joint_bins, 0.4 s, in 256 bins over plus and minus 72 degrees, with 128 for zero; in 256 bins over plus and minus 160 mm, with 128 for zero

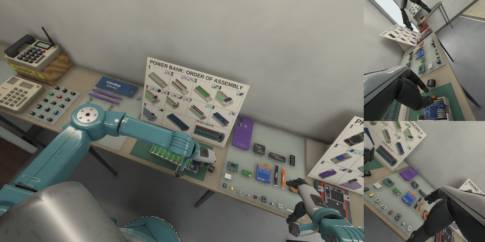R joints 8 59 36 130 67 -100 19, 400 -430 1007, 0 0 -100, 100 0 0, 96, tips 15 -12 123, 21 106 124, 4 106 125. L joints 96 6 -96 93 68 -51 27, 459 -133 902, 3 2 -100, -39 92 0, 5, tips 15 -32 124, 15 -60 126, 6 -44 74. Torso joints 253. Base. Camera 202 -95 1620, 50 13 -86, 33 -94 5

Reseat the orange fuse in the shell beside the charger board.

128 128 128 128 128 128 128 255 128 128 128 128 128 128 128 128 128 125 114 130 131 96 82 200 14 128 128 128 128 128 128 128 128 128 128 128 128 128
